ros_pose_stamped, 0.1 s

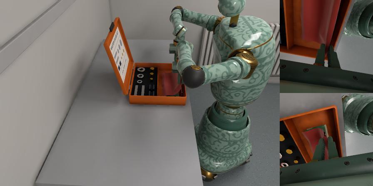R 383 -90 119, 1 0 -100, -100 -2 -1, 10. L 372 127 118, 0 0 -100, -100 -2 0, 9. Base. Camera 501 1170 861, 8 -78 -62, -100 -8 -2
right_pose: {position: {x: 0.3834, y: -0.0899, z: 0.1193}, orientation: {x: -0.715, y: 0.700, z: -0.001, w: 0.003}}
right_gripper: {position: 0.0099}
left_pose: {position: {x: 0.3724, y: 0.1268, z: 0.1180}, orientation: {x: -0.713, y: 0.701, z: -0.001, w: 0.002}}
left_gripper: {position: 0.0091}
base: {forward: 0.0000, left: 0.0000, turn_left: 0.000}

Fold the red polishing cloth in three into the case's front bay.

right_pose: {position: {x: 0.3774, y: -0.0900, z: 0.1113}, orientation: {x: -0.714, y: 0.700, z: -0.001, w: 0.002}}
right_gripper: {position: 0.0010}
left_pose: {position: {x: 0.3658, y: 0.1266, z: 0.1102}, orientation: {x: -0.713, y: 0.701, z: 0.000, w: 0.002}}
left_gripper: {position: 0.0002}
